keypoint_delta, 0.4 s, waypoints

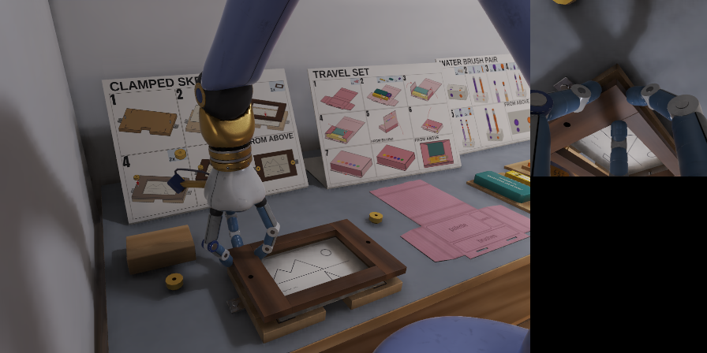R -38 346 449, 6 100 -3, 65 -2 76, 33, tips 0 -28 145, 14 9 145, -25 15 146. Base. Camera 396, 0 43 90, 100 -1 0

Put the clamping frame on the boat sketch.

R499516500511500511492500488t499523489i482490490m529479481
